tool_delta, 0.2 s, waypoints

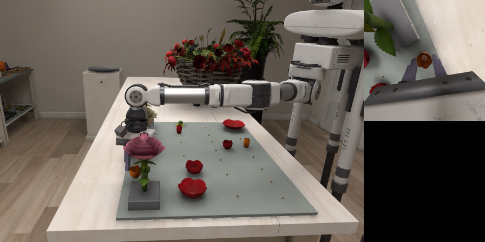R -128 425 759, -2 99 -14, -99 0 14, 38. Base. Camera 1381, 1 33 94, 100 -4 0

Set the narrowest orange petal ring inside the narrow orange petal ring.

R499501460499500510499
